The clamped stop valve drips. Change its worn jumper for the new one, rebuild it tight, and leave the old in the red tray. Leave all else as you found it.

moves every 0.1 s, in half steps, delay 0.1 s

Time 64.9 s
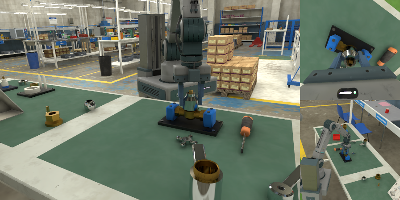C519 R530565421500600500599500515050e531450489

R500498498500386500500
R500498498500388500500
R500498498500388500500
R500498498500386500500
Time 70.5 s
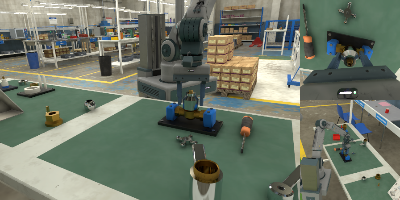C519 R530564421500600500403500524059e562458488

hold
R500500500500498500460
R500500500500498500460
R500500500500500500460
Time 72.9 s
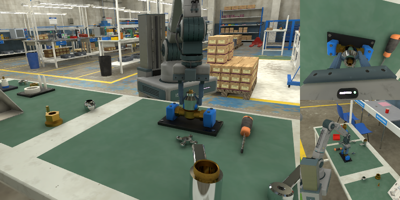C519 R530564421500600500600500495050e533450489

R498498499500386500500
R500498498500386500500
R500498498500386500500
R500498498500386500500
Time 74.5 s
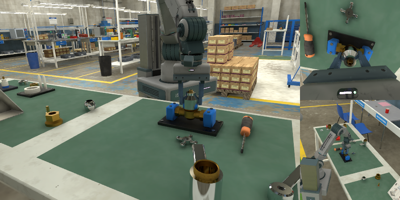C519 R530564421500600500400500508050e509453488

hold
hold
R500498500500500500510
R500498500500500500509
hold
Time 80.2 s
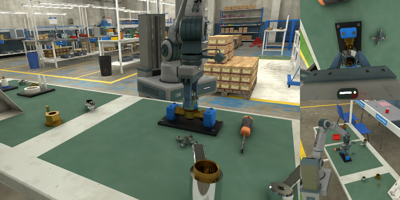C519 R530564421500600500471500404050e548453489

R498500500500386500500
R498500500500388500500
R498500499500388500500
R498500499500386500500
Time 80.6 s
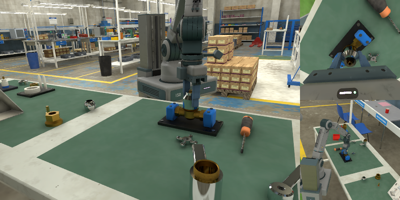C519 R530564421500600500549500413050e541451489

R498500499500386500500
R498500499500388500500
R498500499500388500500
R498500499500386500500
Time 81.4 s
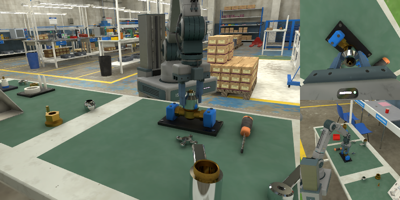C519 R530564421500600500590500544050e531450489

R500500498500386500500
R500500498500388500500
R500500498500388500500
R500500500500386500500
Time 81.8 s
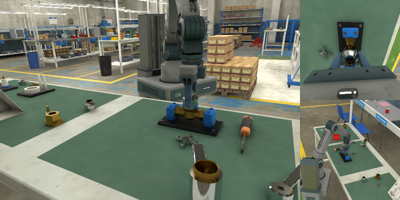C519 R530564421500600500531500595050e525450489

R500500500500386500500
R500498500500386500500
R500498500500388500500
R500496500500388500500
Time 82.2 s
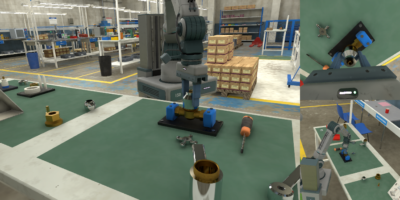C519 R530563421500600500452500588050e520451489

R500496500500388500500
R500494500500386500500
R500494500500394500500
R500498500500432500500
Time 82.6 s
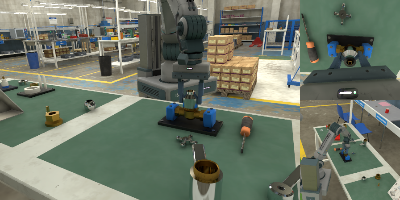C519 R530563421500600500402500518050e512452489

hold
R500498500500496500500
hold
hold
R500472500500530500500
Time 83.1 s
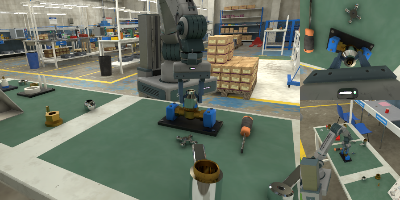C519 R530563421500600500400500506050e511452489

R500444500500562500500
R500420502500586500500
R501416504500596500500
R505430511500602500500
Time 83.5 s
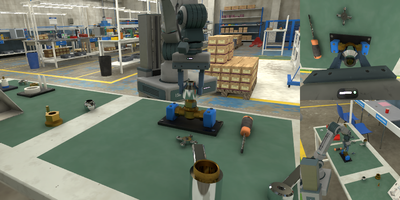C519 R530551421500600500413500550050e516447496

R509454522500604500500
R513482530502604500500
R514502534502604500500
R514520536500604500500
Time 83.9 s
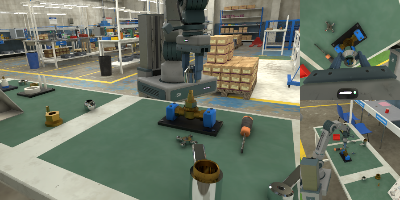C519 R532543425500600500461500592050e521444502

R515528538500606500500
R515534538500606500500
R513540538502604500500
R513544538502604500500
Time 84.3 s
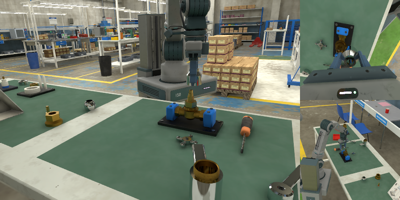C519 R535548432500600499534501594050e526442506

R515546538500604500500
R515550538500604500500e509502496
R514558536500604500500
R512570534500604500500
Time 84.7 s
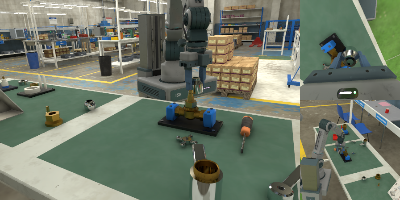C519 R538558440500600500589500546050e529442506

R514580534500602500500
R510574524500588500500
R505562513500570500500
R501546506500552500500
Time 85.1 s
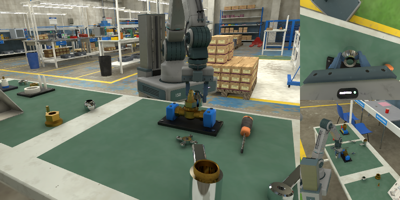C519 R540574446500600500596500472050e534446497

R500532502500538500500
R500516500500520500500
hold
hold
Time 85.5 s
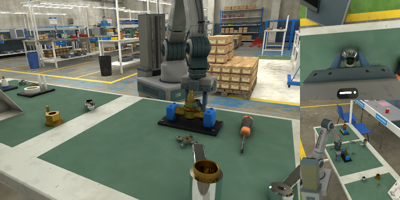C519 R540580447500600500587500451050e535448494

R500502500500500500513
hold
R500502500
hold
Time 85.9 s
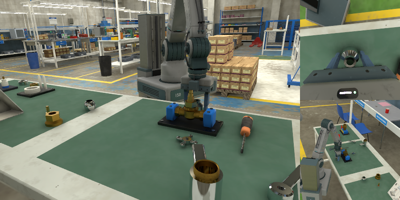C519 R540580447500600500587500451063e536448494

R500494500500504500500
R500468500500526500500
R500438498500550500500
R496410491500574500500
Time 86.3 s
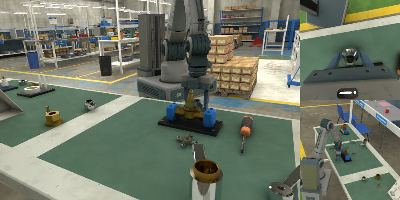C519 R540574447500600500577500436063e536445499

R491398479500588500500
R485400462500598500500
R480412451500602500500
R478430441500606500500
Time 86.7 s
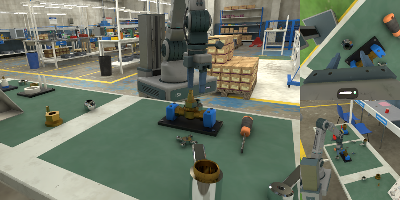C519 R538554440500600500520500402063e536441509

R478446439500608500500
R478458439500610500500
R476472442500610500500e508512465
R477498446500610500500e512518454
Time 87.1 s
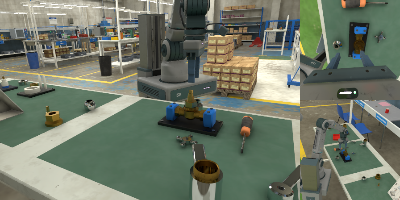C519 R533545428500600500445500416063e538443504

R480530451500608500500e518526446
R488566468500602500500
R494586483499594502500
R497580497499576502500
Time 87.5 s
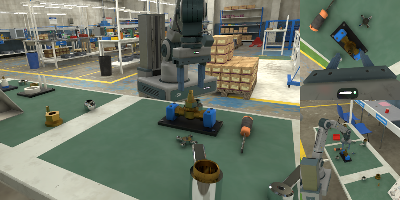C519 R530556421500600500403500474063e543449493

R500562500498554500500
R499534502500528500500
R498512500500510500500
hold
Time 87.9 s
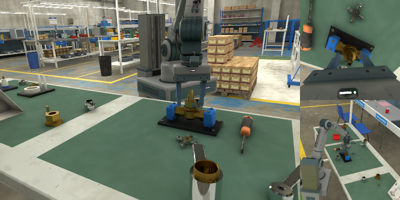C519 R530564421500600500400500500063e546452489

hold
hold
hold
R502498500500500500460
R502500500500500500460
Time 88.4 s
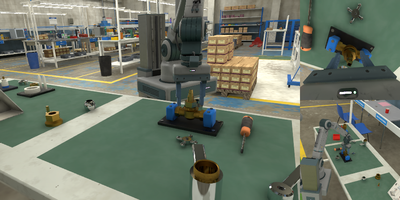C519 R530564421500600500400500500058e546452489

R502500500500500500460
R500500500500500500490
R500500500500500500490
R500500500500492500490
R500500500500454500500
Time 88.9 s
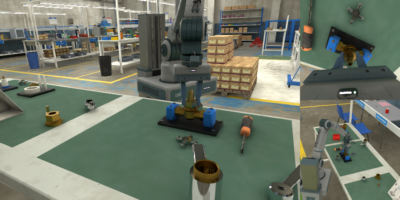C519 R530564420500600500400500498036e546452489

R500500500500410500500
R500500500500384500500
R500500500500380500500
R500500500500382500500
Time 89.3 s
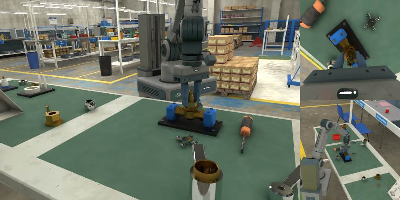C519 R530564421500600500426500433036e541451489

R500500500500384500500
R500500500500382500500
R500500500500382500500e463496500
R500500500500382500500
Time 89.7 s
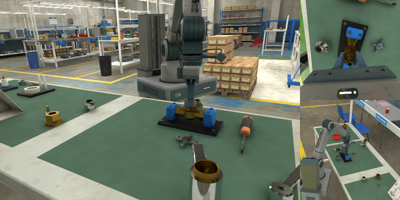C519 R530564421500600500501500400036e534450489

R500500498500384500500
R500500498500384500500
R500500498500382500500
R500500498500382500500
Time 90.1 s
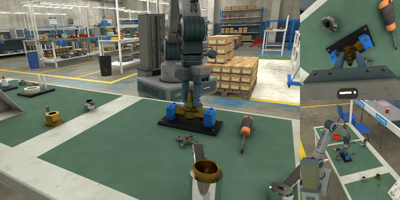C519 R530564421500600500567500426036e530450489

R500500498500382500500
R501500498500384500500
R501500498500384500500
R501500498500382500500
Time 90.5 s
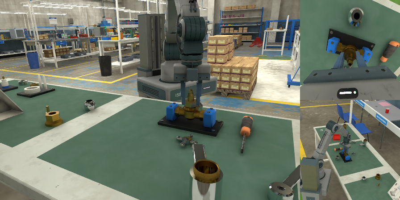C519 R530564421500600500599500510036e523450489

R501500498500382500500e463506498
R501500498500382500500
R501500498500382500500
R501498498500382500500
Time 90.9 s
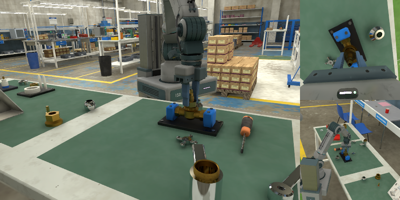C519 R530564421500600500558500581036e515452488

R503498497500384500500
R503498497500384500500
R504498499500382498500
R504498499500382498500
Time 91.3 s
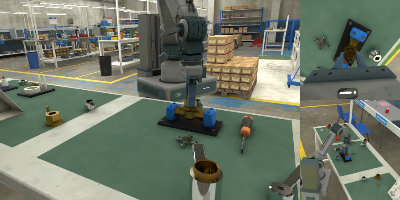C519 R530564421500600500479500598036e509453488

R504498499500382498500e456514496
R504498499500382498500
R504498499500382498500
R504498499500382498500
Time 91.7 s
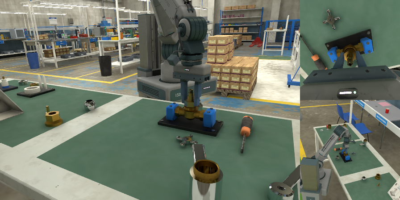C519 R530564421499600500413499549036e500456487

R502498500500384498500
R502498500500384498500
R502498500500390498500e445534494
R502498500500428498500
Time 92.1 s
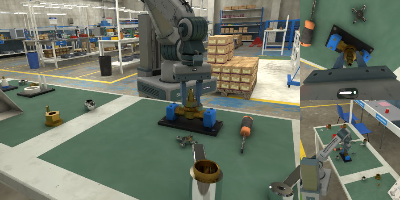C519 R530564421499600500405499470036e491462486

hold
R502498500500496498500
hold
R502498500500500498516
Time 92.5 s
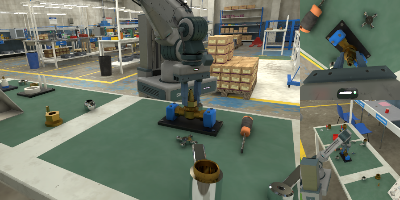C519 R530564421499600500409500459036e489463485

hold
hold
hold
R500500500500508500500
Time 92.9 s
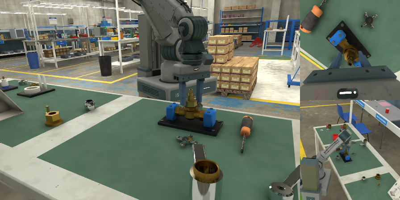C519 R530564420500600500409500459052e489463485

R500500502500546500500e513492501
R500500502500590500500
R500500500500612500500
R500500500500616500500
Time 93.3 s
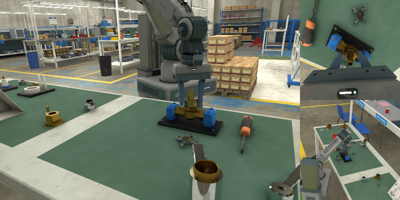C519 R530564421500600500400500499052e492461486

R500500500502618500500
R500500500502618500500
R500500500500616500500
R500500500500616500500
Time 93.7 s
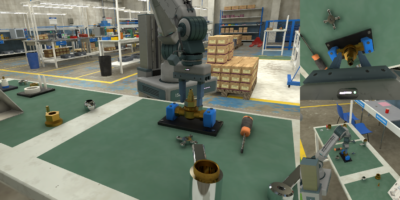C519 R530564420500600500441500580052e504455488

R500500500500618500500
R500500500502618500500e533490501
R500500500502616500500
R498500500500616500500
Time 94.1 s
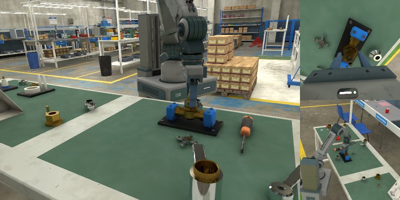C519 R530564421500600500510500600052e510453488

R500500500500616502500
R500498502502618501500
R500500500502618500500
R500500500500618500500e525496502
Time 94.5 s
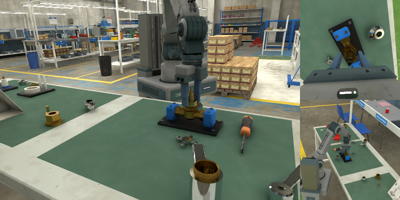C519 R530564421500600500581500559052e517451489

R500500500500616500500
R500500500500616500500
R500500500500616500500
R500500500500618500500
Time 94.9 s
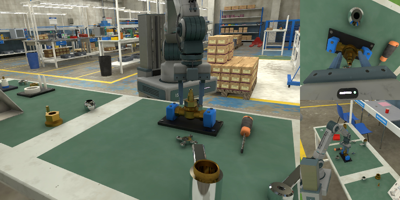C519 R530564421500600500595500470052e524450489

R498500500500618500500
R498500500500616500500
R500500500500616500500
R500500500500616500500e522500499
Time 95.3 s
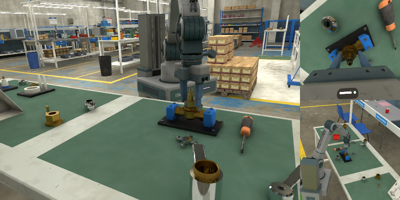C519 R530564421500600500541500409052e531450489

R500500500502618500500
R500500500502618500500
R502500500500618500500
R500500500500616500500
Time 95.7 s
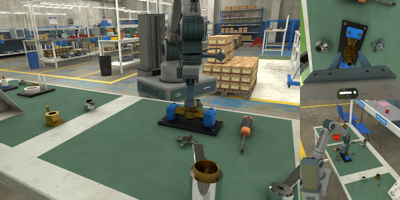C519 R530564420500600500460500408052e536450489

R498500500500616500500
R500500500500610502500
R502500500500570502500
R500500500500528500500
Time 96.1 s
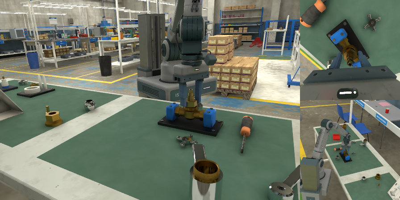C519 R531564421500600500411500454052e541451489

hold
hold
R502500501500498500460
R502500500500498500460
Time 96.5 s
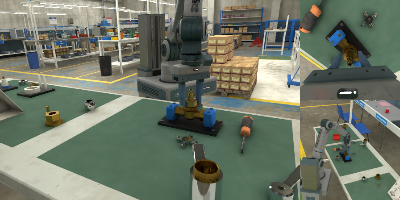C519 R530564421500600500409500459052e542451489

R500500500500500500460
R500498500500500500490
R500498500500492500490
R500498500500454500490e482496502
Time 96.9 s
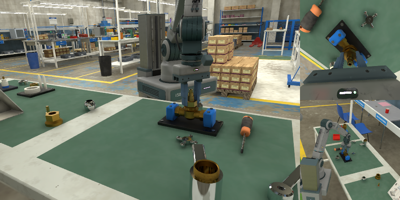C519 R530564421500600500410500457036e542451489

R500498500500414500500
R500498500500392500500
R500498500500386500500
R500498500500386500500
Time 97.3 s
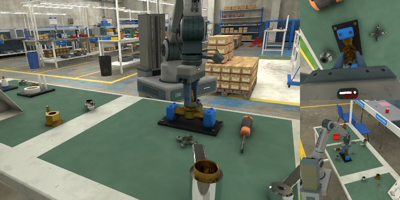C519 R530564421500600500458500409036e536450489

R500498500500386500500
R500498500500386500500
R500498500500386498500
R500498498500386498500e465500500
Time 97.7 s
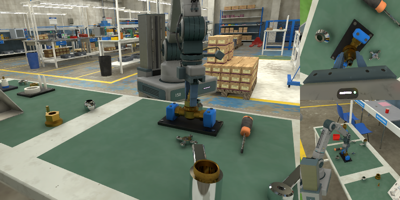C519 R530564421500600500527500404036e533450489

R501498498500386498500
R501498498500386498500
R501498498500386498500
R501498498500386498500
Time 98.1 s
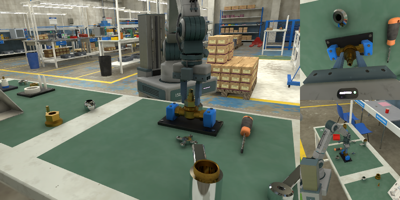C519 R530564421500600500593500463036e525450489

R501498498500386498500
R501498498500386498500
R501498498500386498500e465504498
R501498498500386498500
